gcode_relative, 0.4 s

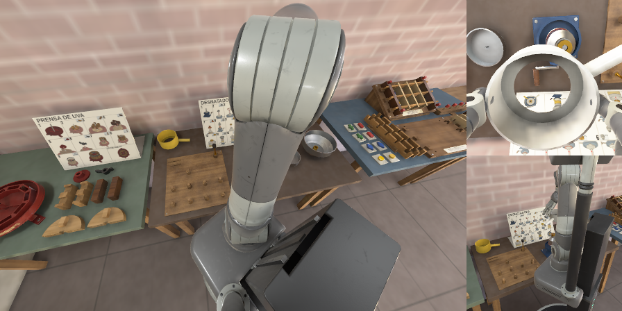R 298 -368 337, 2 1 -100, 57 82 2, 112, tips 0 -70 176, 30 108 170, 0 65 178, -30 100 175. Base. Camera -4 108 792, 45 -39 -80, -65 -76 0

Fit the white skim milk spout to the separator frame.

G91 G1 X-4.7 Y45.4 Z-60.5 A0.3 B0.0 C13.3 S97.3
